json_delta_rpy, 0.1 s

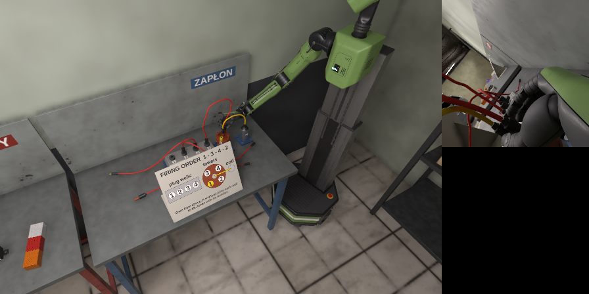R 535 -391 159, 83 56 -8, 56 -83 -2, 24, tips 15 27 124, 24 66 125, 6 67 126, -10 40 66. Base. Camera 1348 534 1348, -43 -51 -75, -76 65 -1

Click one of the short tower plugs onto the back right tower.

{}
